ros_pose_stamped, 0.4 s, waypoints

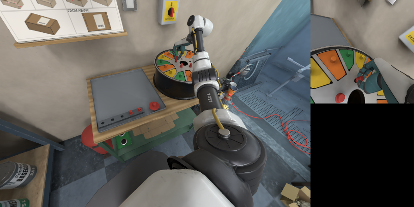R 523 -634 996, 0 0 -100, 98 17 0, 7, tips 15 35 124, 24 57 125, 6 58 125, -10 43 56, -22 41 51. Base. Head -40 49. Camera 94 -56 1371, 44 -42 -80, -63 -77 5
pose: {position: {x: 0.5228, y: -0.6340, z: 0.9961}, orientation: {x: -0.643, y: -0.766, z: 0.001, w: 0.001}}
gripper: {position: 0.0074}
thumb: {thumb_x: 0.0149, thumb_y: 0.0352, thumb_z: 0.1242}
index: {index_x: 0.0241, index_y: 0.0575, index_z: 0.1255}
middle: {middle_x: 0.0056, middle_y: 0.0578, middle_z: 0.1253}
ring: {ring_x: -0.0099, ring_y: 0.0433, ring_z: 0.0555}
little: {little_x: -0.0219, little_y: 0.0414, little_z: 0.0507}
base: {forward: 0.0000, left: 0.0000, turn_left: 0.000}
head: {pan: -0.690, tilt: 0.851}

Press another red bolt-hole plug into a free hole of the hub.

pose: {position: {x: 0.5226, y: -0.6344, z: 0.9850}, orientation: {x: -0.643, y: -0.766, z: 0.001, w: 0.001}}
gripper: {position: 0.0000}
thumb: {thumb_x: 0.0159, thumb_y: 0.0471, thumb_z: 0.1205}
index: {index_x: 0.0225, index_y: 0.0514, index_z: 0.1233}
middle: {middle_x: 0.0055, middle_y: 0.0518, middle_z: 0.1228}
ring: {ring_x: -0.0102, ring_y: 0.0427, ring_z: 0.0556}
little: {little_x: -0.0213, little_y: 0.0415, little_z: 0.0515}
base: {forward: 0.0001, left: 0.0003, turn_left: 0.000}
head: {pan: -0.689, tilt: 0.851}
